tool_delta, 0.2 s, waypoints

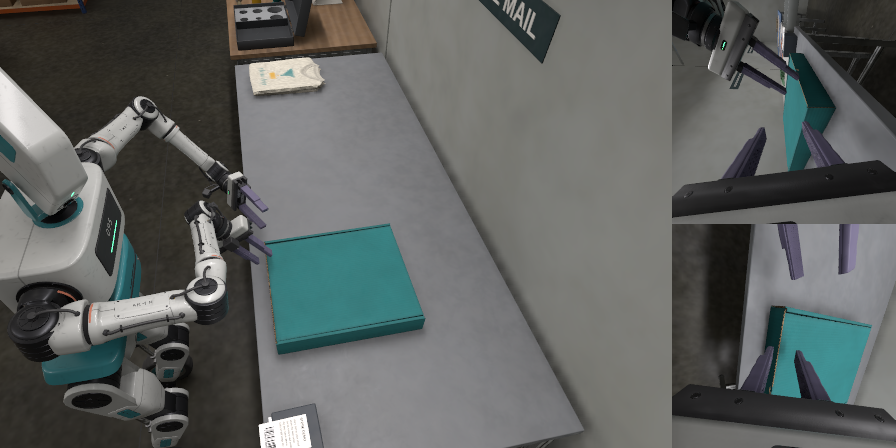R -220 1080 832, 53 84 12, 82 -54 18, 40. L -232 1060 978, 68 10 -73, -19 98 -4, 67. Base. Camera 1181, 1 75 67, 100 -1 0

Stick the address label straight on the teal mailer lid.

R458507491488499500500 L500500500
